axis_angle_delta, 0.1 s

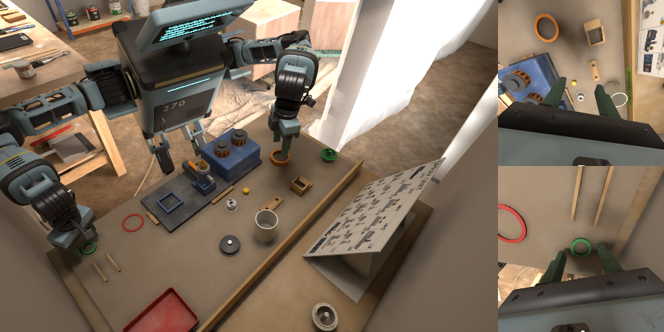R 454 -507 45, 0 0 -100, 61 -79 0, 59. L 578 98 235, 1 0 -100, 95 -31 1, 54. Base. Camera 1027 -373 835, -53 42 -74, 57 82 5

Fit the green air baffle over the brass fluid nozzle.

right position: -0.1 -0.1 -1.5; rotation: -0.06 -0.93 0.36 0.1
left position: 0.0 0.0 0.0
